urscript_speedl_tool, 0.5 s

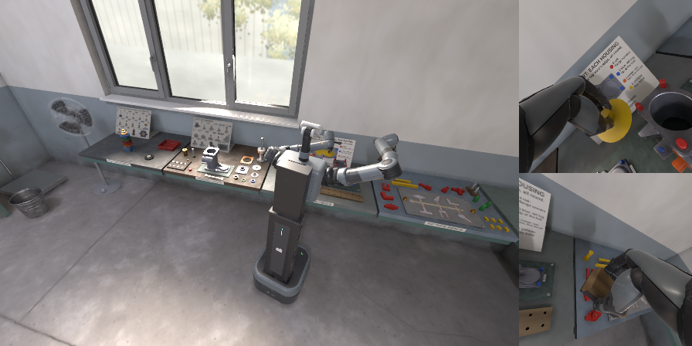R 914 843 1335, 1 100 -1, 75 0 66, 42, tips 16 15 124, 26 73 125, 6 73 124, -15 73 121. L 620 955 1616, 5 100 7, -44 8 -89, 14, tips 16 -32 123, 25 -62 124, 6 -62 124, -14 -42 56. Base. Camera 1221, 2 60 80, 100 -4 0

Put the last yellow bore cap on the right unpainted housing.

speedl(in_tool([0.000, 0.000, 0.000, 0.00, 0.00, 0.00]), a=5) # right
rq_move(184) # right
set_thumb([0.000, 0.000, 0.000]) # right
set_index([0.000, 0.000, 0.000]) # right
set_middle([0.000, 0.000, 0.000]) # right
set_ring([0.000, 0.000, 0.000]) # right
speedl(in_tool([0.193, 0.042, 0.023, 0.01, -0.03, -0.36]), a=5) # left
rq_move(254) # left
set_thumb([0.000, 0.000, 0.000]) # left
set_index([0.000, 0.000, 0.000]) # left
set_middle([0.000, 0.000, 0.000]) # left
set_ring([0.000, 0.000, 0.000]) # left
set_base([0.000, 0.000, 0.000])
